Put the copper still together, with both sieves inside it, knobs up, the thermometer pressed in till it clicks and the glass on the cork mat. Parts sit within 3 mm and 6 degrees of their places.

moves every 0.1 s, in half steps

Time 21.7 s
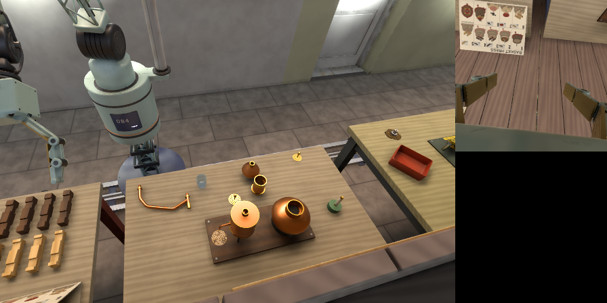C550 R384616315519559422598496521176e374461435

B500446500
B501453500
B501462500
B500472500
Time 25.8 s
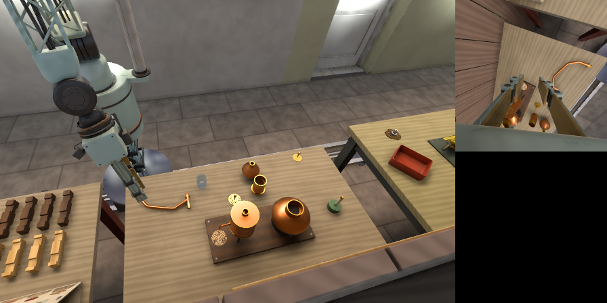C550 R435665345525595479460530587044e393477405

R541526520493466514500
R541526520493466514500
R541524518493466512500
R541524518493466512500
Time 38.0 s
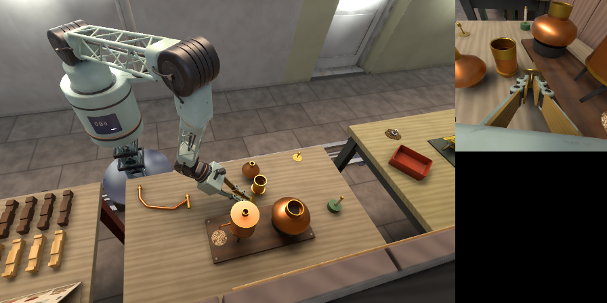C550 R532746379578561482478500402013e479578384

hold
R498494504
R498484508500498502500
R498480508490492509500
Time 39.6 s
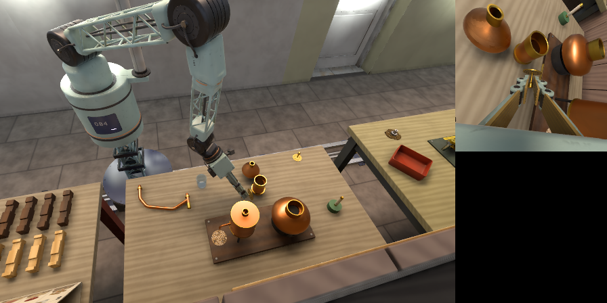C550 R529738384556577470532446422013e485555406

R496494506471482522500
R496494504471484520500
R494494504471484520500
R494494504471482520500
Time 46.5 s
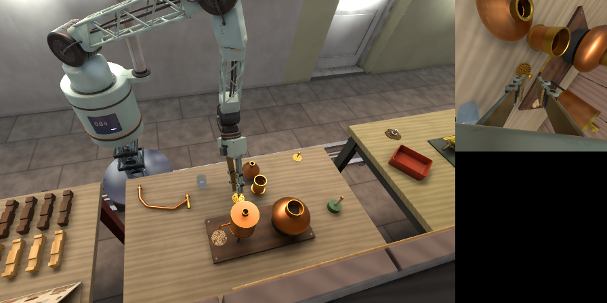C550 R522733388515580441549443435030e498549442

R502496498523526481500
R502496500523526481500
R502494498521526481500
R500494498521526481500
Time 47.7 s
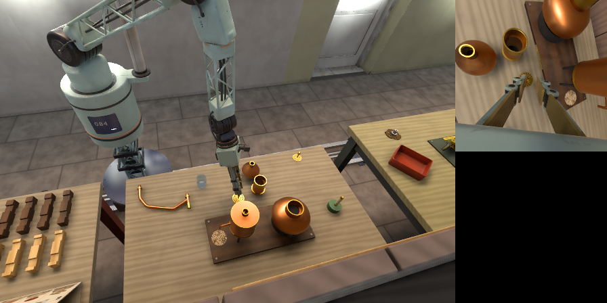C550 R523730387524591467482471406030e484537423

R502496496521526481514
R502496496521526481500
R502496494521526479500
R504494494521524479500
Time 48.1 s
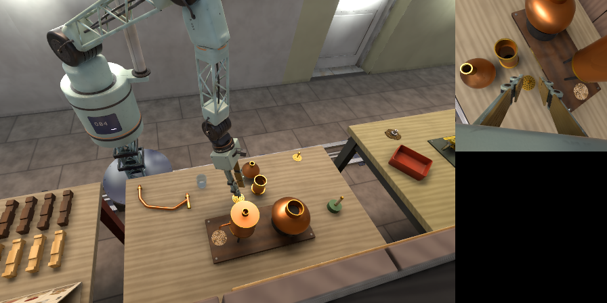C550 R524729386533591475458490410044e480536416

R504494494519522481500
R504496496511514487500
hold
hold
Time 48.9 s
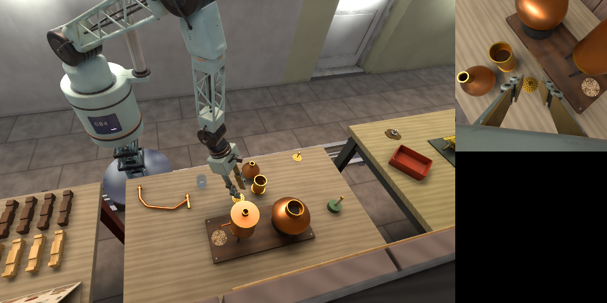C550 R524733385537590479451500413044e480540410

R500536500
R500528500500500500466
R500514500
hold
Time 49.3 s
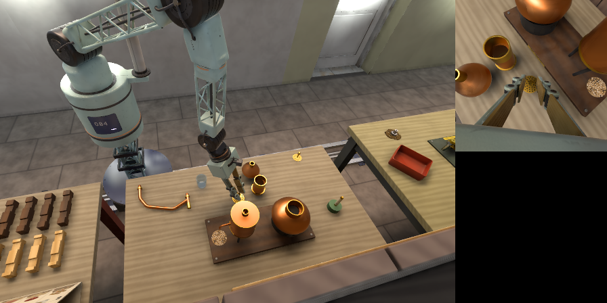C550 R524739384537590479451500413025e482545409

R500502502
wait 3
R500500500500500500497
R500500500500500500497
R500500500500500500497
R500500500500500500497
R500498500500500500497
R500490500500500500497
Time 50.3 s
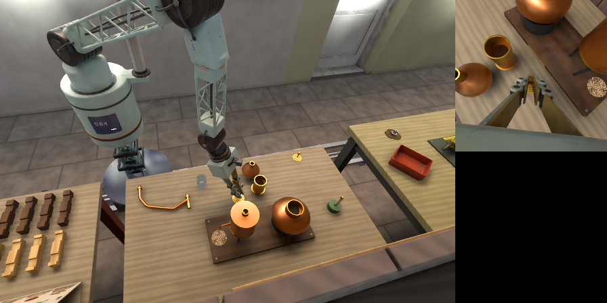C550 R524739385537590479451500413012e482545409

R500476500500500500497
R500454498500500500497
R502434498500500500497
R508414496502500500497
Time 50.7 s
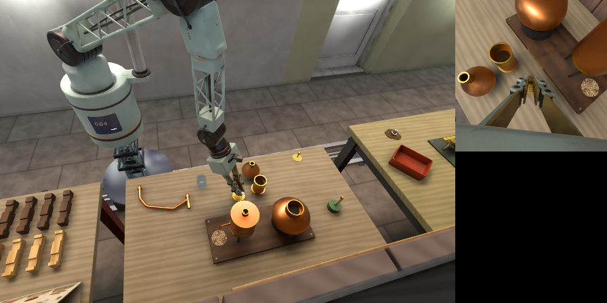C550 R524730384538590478451500413012e478537411

R512402493502500502497
R519398489500500502497
R527398484500500500497
R539404478500500500497
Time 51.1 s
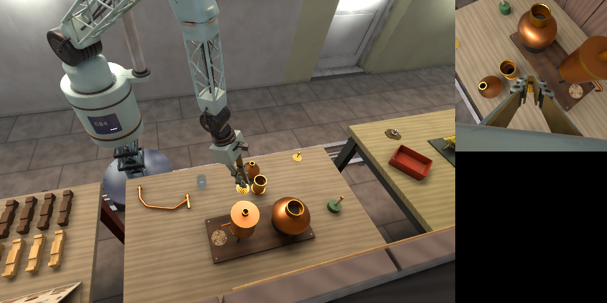C550 R527712383537590479451500413012e469519416

R551412471500500500506
R562426467
R572442458
R581458451
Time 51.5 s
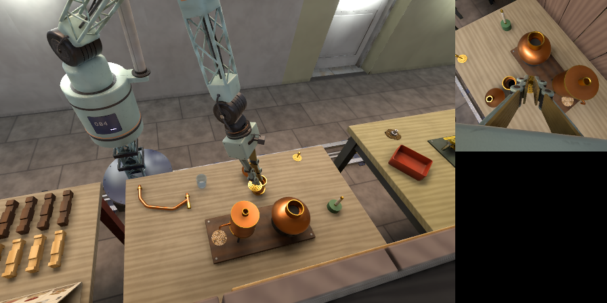C550 R540693375536591480451500413012e463511419

R587472449
R591486449
R593494445
R593502447
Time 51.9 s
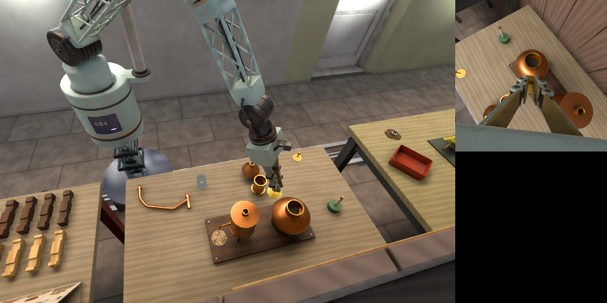C550 R559689364535591480451500413012e468518417

R591508449
R578516456
R560524465
R537526478
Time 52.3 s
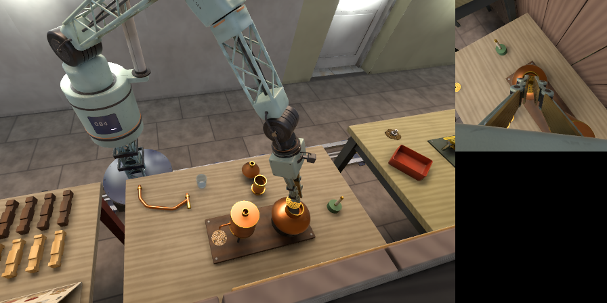C550 R576692355535591480451500413012e475530413

R517524489
R504516498
R500508500
hold
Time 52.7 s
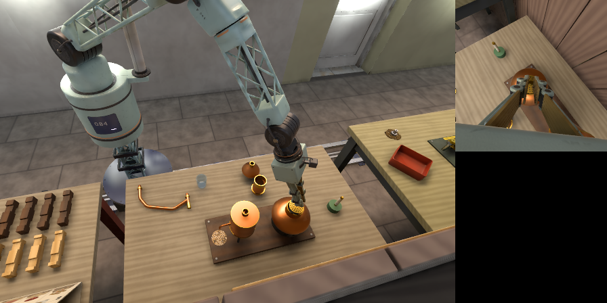C550 R578695354538590479451500413012e476533412

hold
hold
R500504500
R500508500
R500510500498502498500
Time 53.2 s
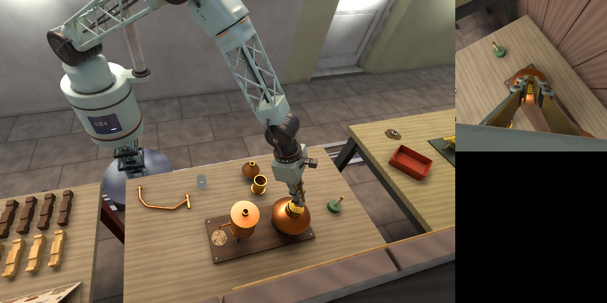C550 R578696354537590479451500413012e477534412

R500510500
R500510500500500500500
R500510500
R500510500
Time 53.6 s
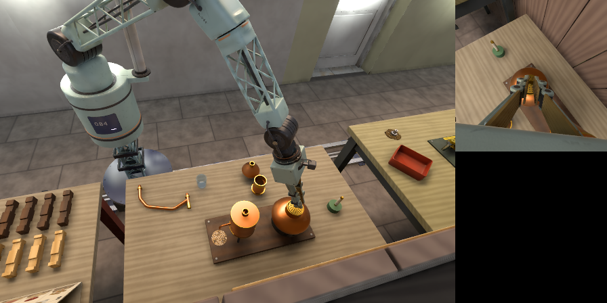C550 R578698354537590479450500413012e477535411

R500510500
R500512500
R500510500
R500510500
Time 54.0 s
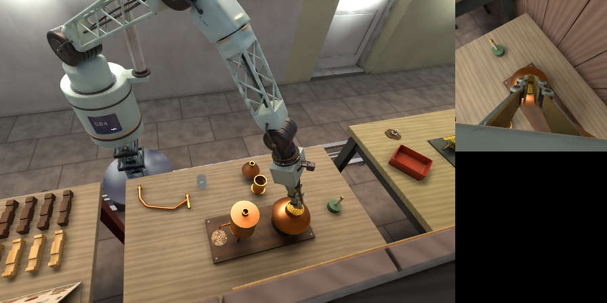C550 R578701354538590478450500413012e478536411

R500510500
R500510500
R498508500
R500510500
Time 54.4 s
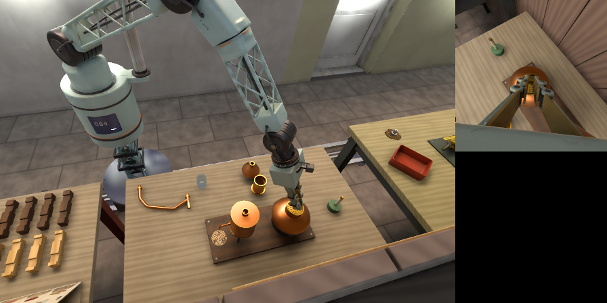C550 R578703354538590478450500413012e479538411

R500508500
hold
hold
R500500500
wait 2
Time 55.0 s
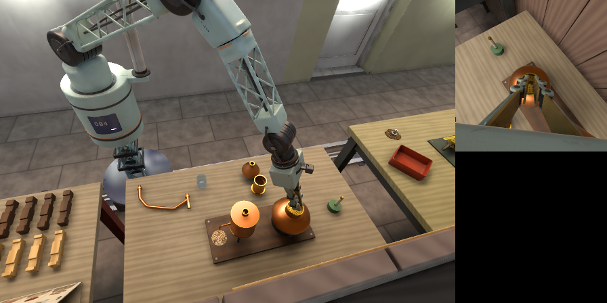C550 R578704354538590478450500413012e479539410

hold
hold
hold
R500500500500500500514
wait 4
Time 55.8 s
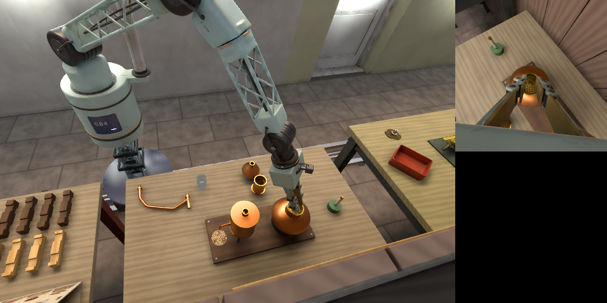C550 R578704354538590478450500413027e479539410

R496492502
R492484504
R485472513
R477468523500500500540
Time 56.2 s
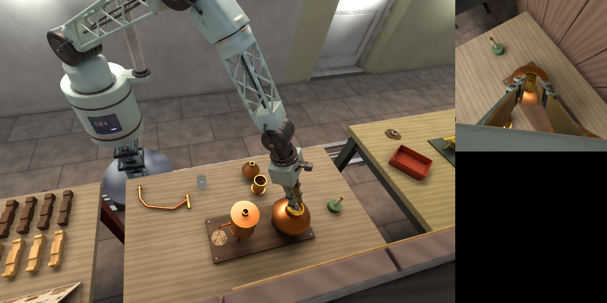C550 R576701355538590478450500413027e478535411

R464474544500498500540
R453490563500496500540
R446506577500494502540
R445516585500494502540
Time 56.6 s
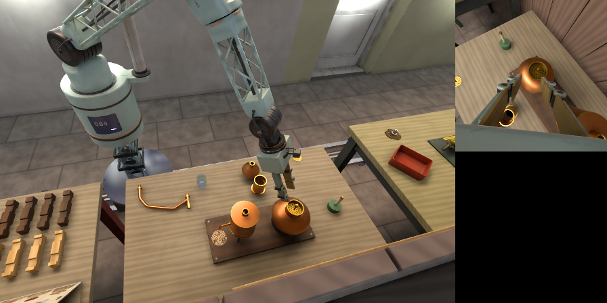C550 R567698367539589479452500412063e474526417

R445524587502494502527
R447530587502494502500
R451538585502494504500
R455548585502494504500
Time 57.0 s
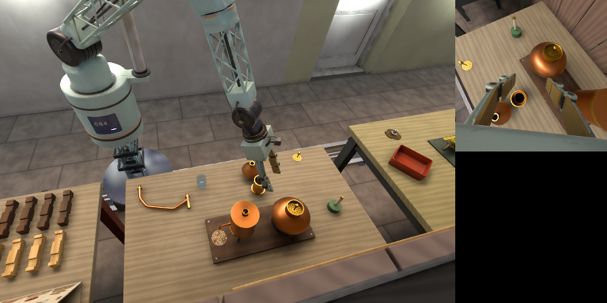C550 R556704384541589480456500410089e475522424

R462552566502494504500
R471554548
R486544529502496502500
R495534514
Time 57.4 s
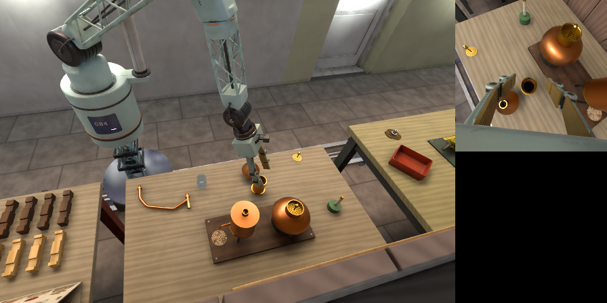C550 R550714395540590482459500409089e480527427

R498518502
hold
hold
hold
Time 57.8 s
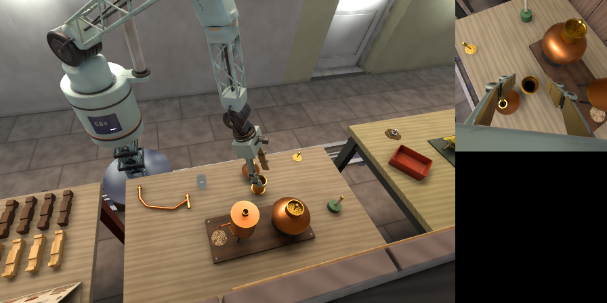C550 R549717396540590482460500408090e481529426

hold
R500510500
R500524500
R500542500
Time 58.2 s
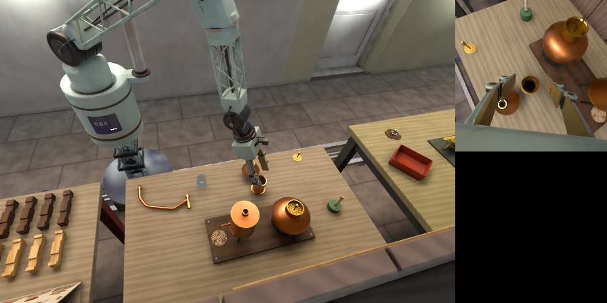C550 R549719396540590483460500408089e482531426

R500554500
R500556500
R500548500
R498536500
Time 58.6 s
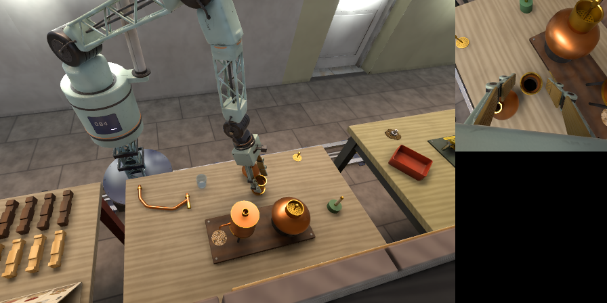C550 R549730396540590483460500408089e486540423

R498526500500500500464
R500516500
hold
R500502500
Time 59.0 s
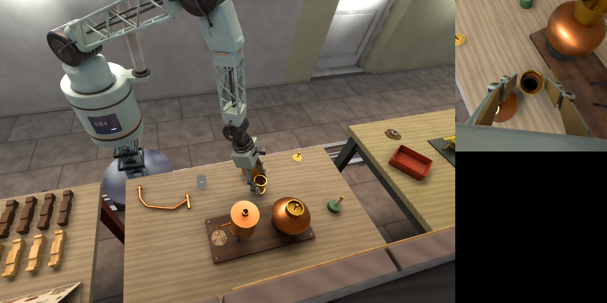C550 R549734396540590483460500408077e488543423

hold
hold
hold
hold
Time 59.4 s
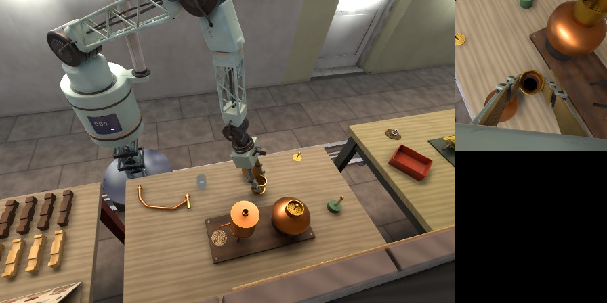C550 R549734396540590483460500408058e488543423

hold
R500490500
R500476500
R502452498
R504434496
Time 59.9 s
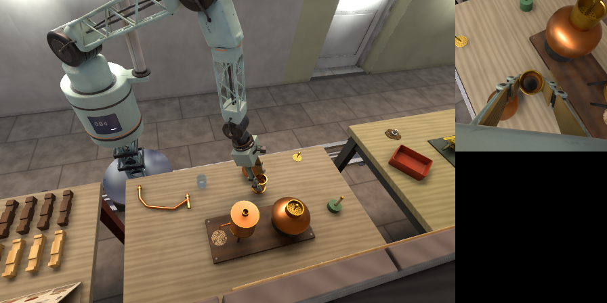C550 R549729396540590482460500408058e486539424

R506414492500502500500
R511402483
R519398473500502500500
R526404463500502500500
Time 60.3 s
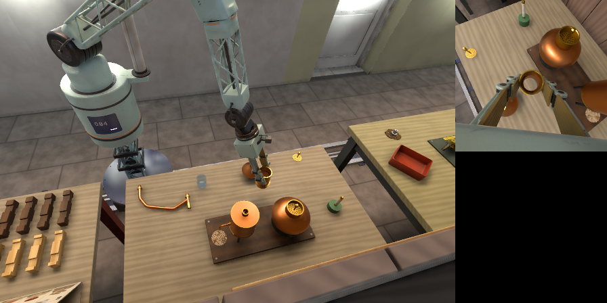C550 R552710392540590482459500409058e477524426

R532410454500504500500
R537416448500504500500
R543424438500506498500
R546432429500506498500
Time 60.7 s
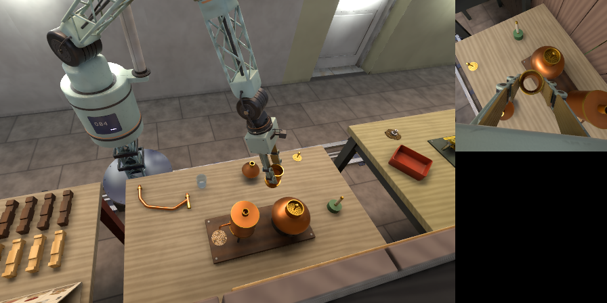C550 R559692382538591482456500410058e470516425

R550440425498506498500
R552448425
R554458419498506496500
R552470421498506496500
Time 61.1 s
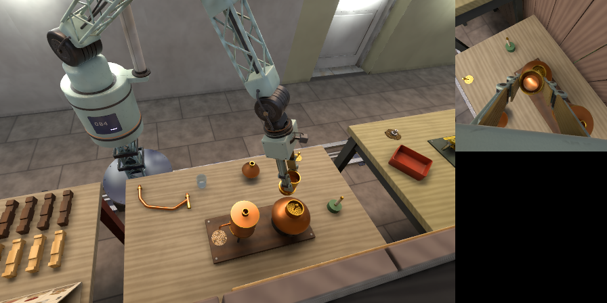C550 R570681366536591481453500412058e469517420

R545490435
R533512448496504496500
R522536465
R511550483
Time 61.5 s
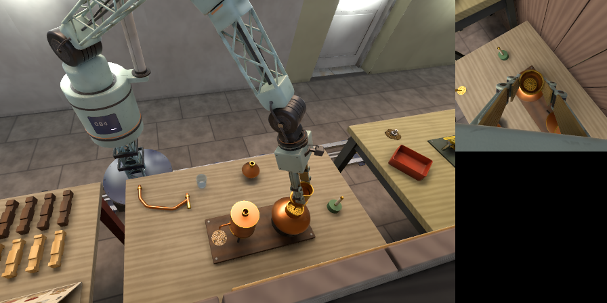C550 R577681355536591480450500413058e472525414

R504548496
R500532502
R500514502
R498504502
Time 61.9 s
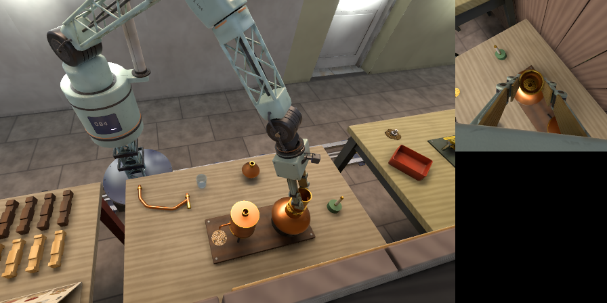C550 R578690353537590478450500413058e475530413

hold
hold
hold
R500504502500500498500
R500508502498500496500
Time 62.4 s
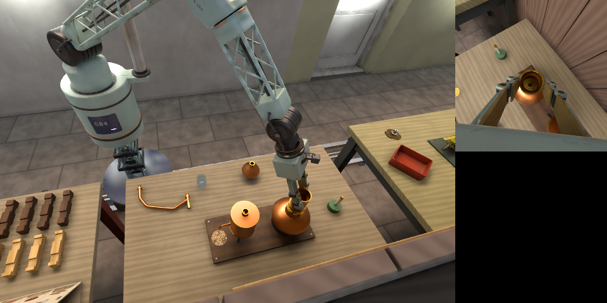C550 R578690354538590479450500413058e475530413

R500510500
R500508500
R500508500
R500508500
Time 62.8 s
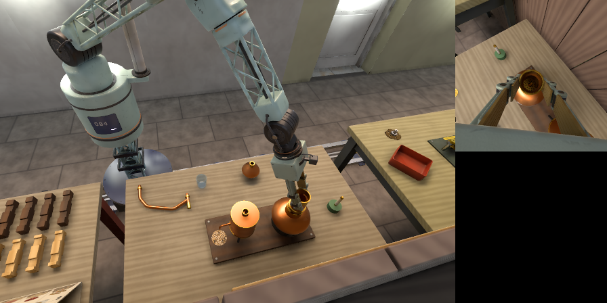C550 R578692354539590478450500413058e475531413

R500508500
R500508500
R500510500
R500510500
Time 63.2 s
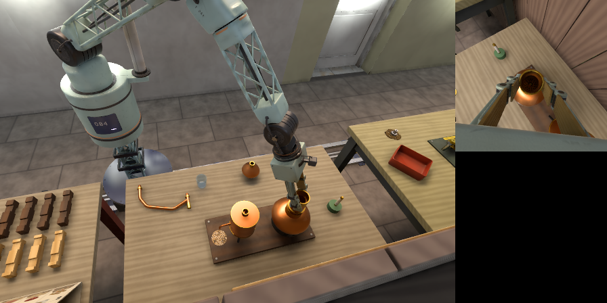C550 R578694354539590478450500413058e476532412

R500510500
R500508500
R500508500
R500506500
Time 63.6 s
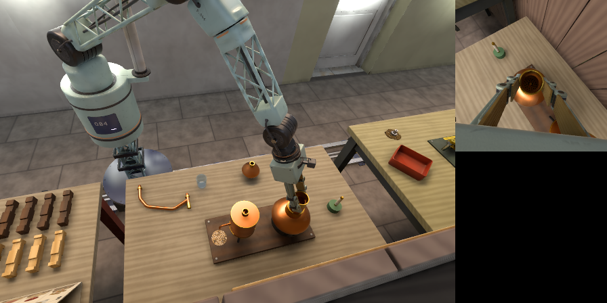C550 R578697354539590478450500413058e477533412

R500504500
hold
hold
R500502500500500500522
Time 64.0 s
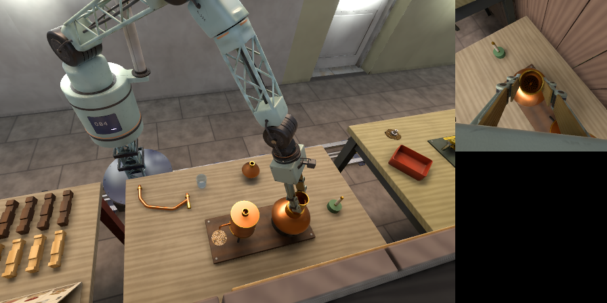C550 R578697354539590478450500413058e477534412

R500504500500500500500
hold
hold
hold
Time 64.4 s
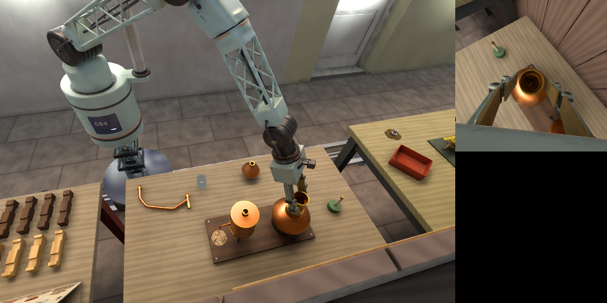C550 R578697354538590478450500413081e477534412

hold
R496494502
R490486507
R479472513
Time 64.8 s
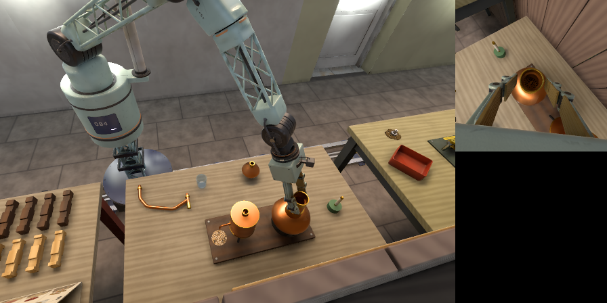C550 R577695355539589478450500413080e476533412

R465458524
R458446536500498500464
R461440552
R477448563502494502500
